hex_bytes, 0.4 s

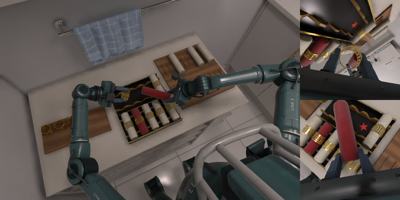R 90 756 391, -55 82 17, 29 0 96, 38. L -119 761 406, 78 56 26, 23 -66 71, 45. Base. Camera 893, 0 90 44, 100 0 0

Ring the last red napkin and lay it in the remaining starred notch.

8496CA81F884814755C2173F8428D775B716782B08800800800
